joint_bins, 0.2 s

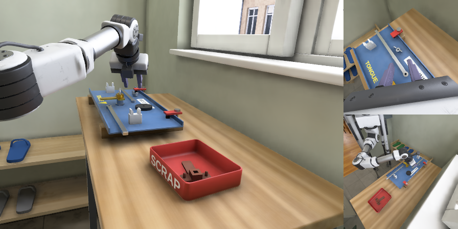R joints 36 83 -76 111 -82 67 -13, 687 284 61, 3 64 -77, 100 -6 0, 36. Torso joints 542. Camera 789 -559 213, 4 96 -29, 100 -3 5

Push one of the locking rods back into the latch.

122 107 135 105 160 142 56 83 128
